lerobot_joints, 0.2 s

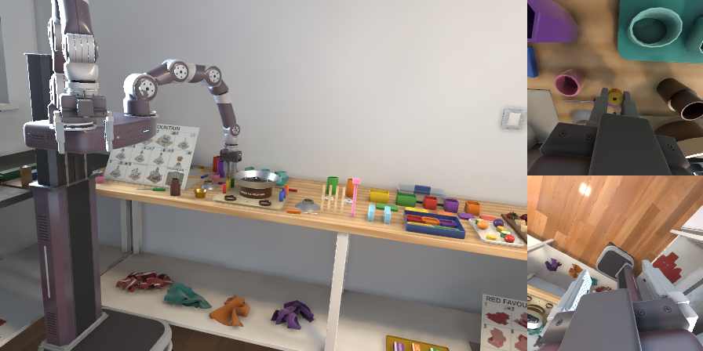R joints 46 7 13 120 0 41 0, 277 -407 1137, 0 0 -100, -71 -70 0, 94. L joints 55 65 17 77 -1 22 27, 309 553 842, 0 0 -100, 99 -14 0, 26. Torso joints 824. Base. Camera 922 -1208 1337, -24 94 -25, 96 26 6
{"right_j1.pos": 45.6, "right_j2.pos": 7.1, "right_j3.pos": 12.7, "right_j4.pos": 119.6, "right_j5.pos": 0.3, "right_j6.pos": 40.8, "right_j7.pos": -0.2, "right_grip.pos": 100, "left_j1.pos": 55.5, "left_j2.pos": 64.8, "left_j3.pos": 16.7, "left_j4.pos": 76.7, "left_j5.pos": -0.7, "left_j6.pos": 21.6, "left_j7.pos": 27.3, "left_grip.pos": 28, "t1.pos": 824.1, "forward.pos": 0.0, "left.pos": 0.0, "turn_left.pos": 0.0}

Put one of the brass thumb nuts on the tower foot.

{"right_j1.pos": 45.6, "right_j2.pos": 7.1, "right_j3.pos": 12.7, "right_j4.pos": 119.6, "right_j5.pos": 0.3, "right_j6.pos": 40.8, "right_j7.pos": -0.2, "right_grip.pos": 100, "left_j1.pos": 53.3, "left_j2.pos": 58.6, "left_j3.pos": 17.1, "left_j4.pos": 81.3, "left_j5.pos": -0.7, "left_j6.pos": 22.9, "left_j7.pos": 22.4, "left_grip.pos": 21, "t1.pos": 824.1, "forward.pos": 0.0, "left.pos": 0.1, "turn_left.pos": 0.0}
